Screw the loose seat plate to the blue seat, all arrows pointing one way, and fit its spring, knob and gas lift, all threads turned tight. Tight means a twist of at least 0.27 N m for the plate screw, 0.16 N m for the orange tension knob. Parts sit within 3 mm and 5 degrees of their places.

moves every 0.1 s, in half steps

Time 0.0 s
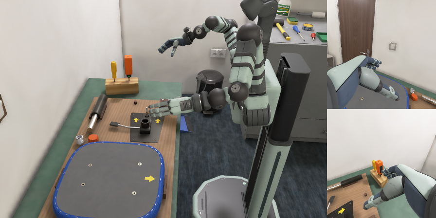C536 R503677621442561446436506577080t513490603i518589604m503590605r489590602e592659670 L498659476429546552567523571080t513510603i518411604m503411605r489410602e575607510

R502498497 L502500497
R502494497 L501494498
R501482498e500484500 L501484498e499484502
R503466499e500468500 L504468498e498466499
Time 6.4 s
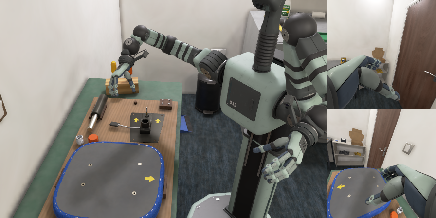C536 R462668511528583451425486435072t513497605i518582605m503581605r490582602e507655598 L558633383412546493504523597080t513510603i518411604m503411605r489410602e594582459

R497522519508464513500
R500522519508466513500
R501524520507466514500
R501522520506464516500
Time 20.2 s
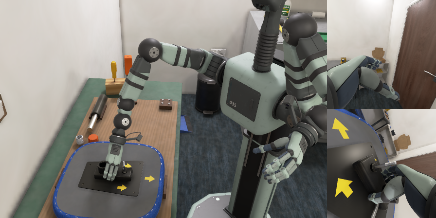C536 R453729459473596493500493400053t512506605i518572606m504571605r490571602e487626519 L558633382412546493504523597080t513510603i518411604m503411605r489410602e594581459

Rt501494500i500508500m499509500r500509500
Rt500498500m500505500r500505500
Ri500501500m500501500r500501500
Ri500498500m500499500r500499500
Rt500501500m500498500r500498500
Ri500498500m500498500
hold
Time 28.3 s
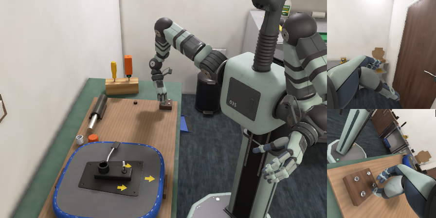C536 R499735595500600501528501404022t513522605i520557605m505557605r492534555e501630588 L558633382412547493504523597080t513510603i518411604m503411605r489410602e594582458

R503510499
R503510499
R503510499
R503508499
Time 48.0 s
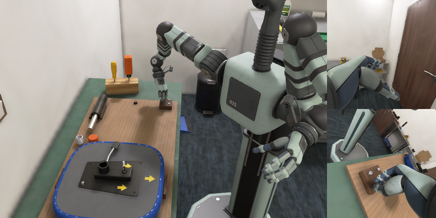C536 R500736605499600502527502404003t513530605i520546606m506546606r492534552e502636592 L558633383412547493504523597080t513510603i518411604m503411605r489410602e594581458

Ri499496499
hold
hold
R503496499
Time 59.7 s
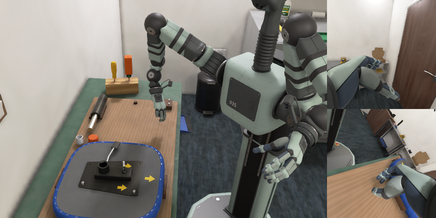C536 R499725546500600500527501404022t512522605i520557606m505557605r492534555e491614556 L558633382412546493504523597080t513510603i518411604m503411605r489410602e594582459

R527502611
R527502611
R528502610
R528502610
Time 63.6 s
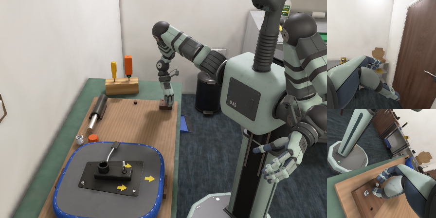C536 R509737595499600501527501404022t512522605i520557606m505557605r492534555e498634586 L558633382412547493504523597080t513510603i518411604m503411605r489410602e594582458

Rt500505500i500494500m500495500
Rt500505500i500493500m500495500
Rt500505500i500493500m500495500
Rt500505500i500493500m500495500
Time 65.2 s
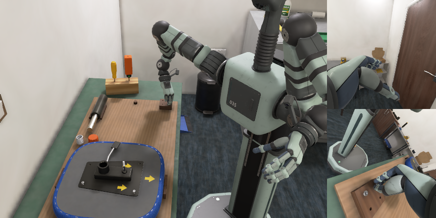C536 R509736595500600501527501404002t512531605i521544606m505547606r492535551e498633586 L558633382412547493504523597080t513510603i518411604m503411605r489410602e594582458

R503490499
R503488499t502506498m500497498r500500499
R503488499
R503484499
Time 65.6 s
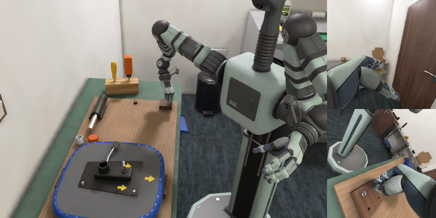C536 R509734595499600501527501404002t513531605i521544606m505546605r492535551e498632585 L558633382412546493504523597080t513510603i518411604m503411605r489410602e594582458

R503478499
R501460498
R497446491500502500500
R480444465500506500500t501507498
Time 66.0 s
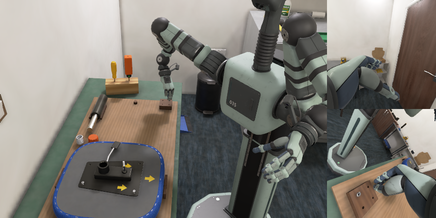C536 R508727594499600501527502404002t513531605i521544606m505546605r492535550e497627582 L558633383412546493504523597080t513510603i518411604m503411605r489410602e594582458

R462450437500510500500
R447456417500514500500
R441462411499516502500m500497499
R441466408499516502500
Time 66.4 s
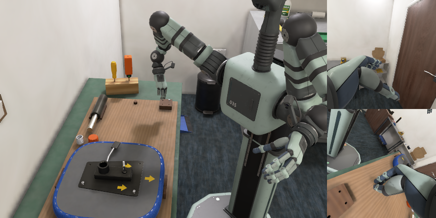C536 R498718579500600502518502402002t513531605i521544606m505546605r492535550e495616570 L558633382412547493504523597080t513510603i518411604m503411605r489410602e594582458

R442468409499514502500
R442468409500514500500
R441468408497516501500
R439470407497516501500
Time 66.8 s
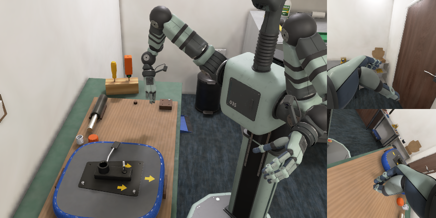C536 R487712562500600502509502400002t513531605i521544606m505546605r492535550e497608558 L558633383412547493504523597080t513510603i518411604m503411605r489410602e594582459

R439476407499516502500
R439480407499516502500
R440484406499516502500
R440488406500516500500
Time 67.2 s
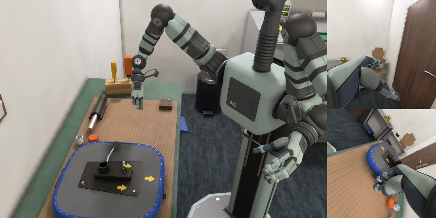C536 R473708540500600501496501400002t513531605i521544606m505546605r492535550e498603549 L558633382412547493504523597080t513510603i518411604m503411605r489410602e594582459

R440494406500516500500
R438498404499516502500
R438502404499516502500
R439508407499516502500
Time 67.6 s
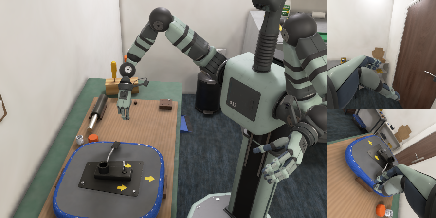C536 R460708519500600502485502401002t513531605i521544606m505546605r492535550e496605540 L558633382412547493504523597080t513510603i518411604m503411605r489410602e594582459

R441512408499516502500
R441516408499516502500
R441518408499516502500
R439522407499516502500
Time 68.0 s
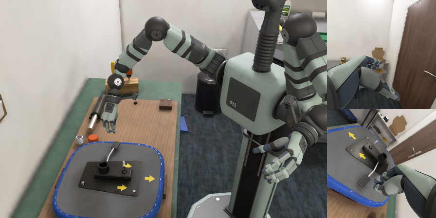C536 R447712500500600501474502404002t513531605i521544606m505546605r492535550e492611531 L558633382412547493504523597080t513510603i518411604m503411605r489410602e594582459

R441522408499516502500
R441522408499516502500
R444522410499514502500
R453526426499512502500
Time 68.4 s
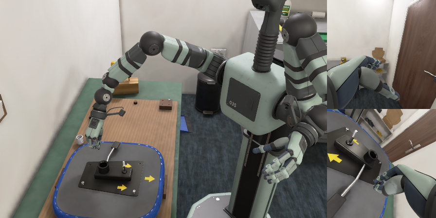C536 R434718480500600501463501407002t513531604i521544606m505546605r492535550e488622521 L558633382412547493504523597080t513510603i518411604m503411605r489410602e594582459

R466532449500510500500
R483534472
R497530491
R502518501
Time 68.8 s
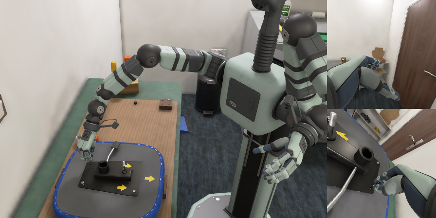C536 R429725473501600501459502409002t513531604i521544606m505546605r492535550e486632518 L558633382412547493504523597080t513510603i518411604m503411605r489410602e594582459

R502504504499500502500
hold
hold
R500506500
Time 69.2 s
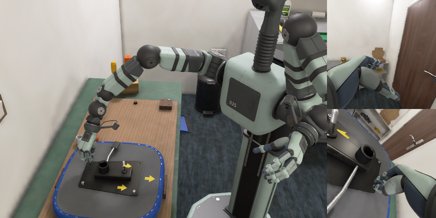C536 R429726473501600501459501409002t513531604i521544606m505546605r492535550e486632518 L558633382412546493504523597080t513510603i518411604m503411605r489410602e594582459

R496512499
R497512501
R500506500
hold
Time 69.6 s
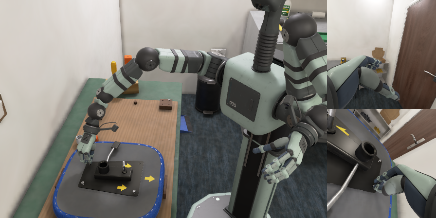C536 R428728473501600501459501409002t513531604i521544606m505546605r492535550e485635518 L558633382412546493504523597080t513510603i518411604m503411605r489410602e594582459

hold
hold
R503498502
R503500502
R503504502
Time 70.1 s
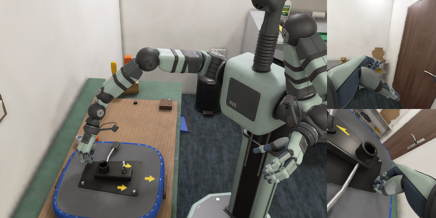C536 R428728473501600501459501409002t513531604i521544606m505546605r492535550e485635518 L558633382412546493504523597080t513510603i518411604m503411605r489410602e594582459

R502506501
R502504501
R502504501
R503504499
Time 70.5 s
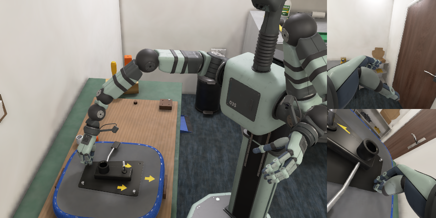C536 R428730473501600501459501409001t513531604i521544606m505546605r492535550e485636518 L558633382412546493504523597080t513510603i518411604m503411605r489410602e594582459

R503504499
R503504499
R503504502
R503498499
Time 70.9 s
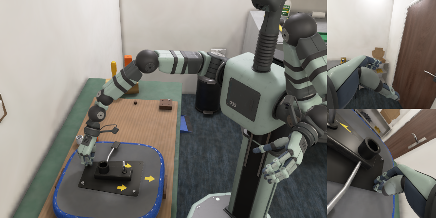C536 R428731473501600501459501409002t513530605i521543606m505546605r492535550e484637518 L558633382412546493504523597080t513510603i518411604m503411605r489410602e594582459

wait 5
Rt500507498i499498499r500501499
R502496501t500503499i500499499m500499499r500500499
Rt501500500i500501500m500501500r500499500
Rt501500500r500499501
Rt500500499i500502501m500501500r500500501
Rt500500499i500503501m500501500
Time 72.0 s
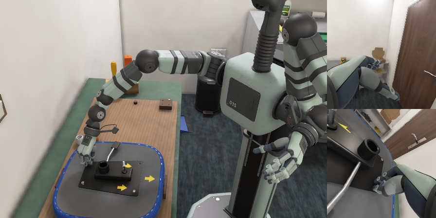C536 R428731473501600501459501409004t513528605i520543606m505548605r492534550e484637518 L558633382412546493504523597080t513510603i518411604m503411605r489410602e594582459

Rt500499500i500504501m500502500
Rt500495500i500510500m500505500
Rt500492500i500517499m500508500r500500503
Ri499515497m500507500r500499504
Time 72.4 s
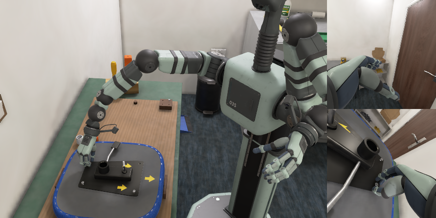C536 R428731473500600501459501409019t513522605i520555606m505554605r492534552e484637518 L558633382412546493504523597080t513510603i518411604m503411605r489410602e594582459

Rt500497500i500506499
Rt500501500i500499500r500500502
Rr500500501
R504482501
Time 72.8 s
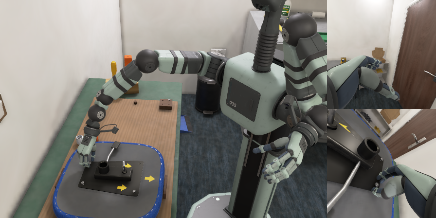C536 R428731473501600501459501409023t513522605i520558605m505557605r492534555e484637518 L558633382412546493504523597080t513510603i518411604m503411605r489410602e594582459

R505460503
R518450524500496500500
R537456553500492500500
R552466577500488500500
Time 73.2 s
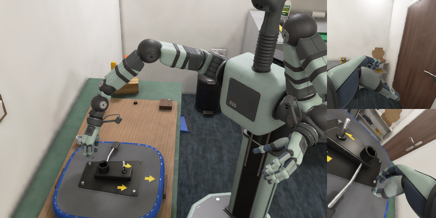C536 R433722480500600501463501407022t513522605i520557605m505557605r492534555e486627520 L558633382412546493504523597080t513510603i518411604m503411605r489410602e594582459

R559472589500486500500
R559476592500486500500
R559478592501486498500
R561478593501486498500
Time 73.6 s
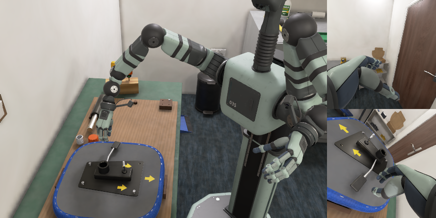C536 R445716500500600501472501404022t513522605i520557605m505557605r492534555e490616529 L558633382412546493504523597080t513510603i518411604m503411605r489410602e594582459

R561478593501484498500
R561480593500484500500
R560482594502486501500
R562486596503486499500
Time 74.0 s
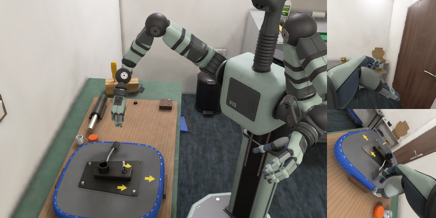C536 R457712519499600501482501402022t513522605i520557605m505557605r492534555e493609539 L558633383412546493504523597080t513510603i518411604m503411605r489410602e594582459

R563490594501486498500
R563496594501484498500
R563500594501484498500
R562504596501486498500
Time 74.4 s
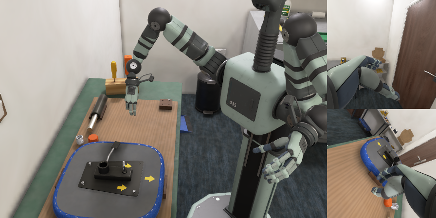C536 R468711537500600501492501400022t513522605i520557605m505557605r492534555e495607548 L558633382412546493504523597080t513510603i518411604m503411605r489410602e594582459

R562506596500486500500
R563510594500484500500
R561514593503484499500
R561520593503486499500
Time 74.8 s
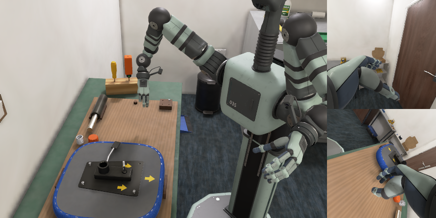C536 R481714559499600501504501400022t513522605i520557605m505557605r492534555e495609558 L558633383412546493504523597080t513510603i518411604m503411605r489410602e594582459

R560522590501486498500
R560526590501486498500
R559528592500486500500
R562528591500486500500
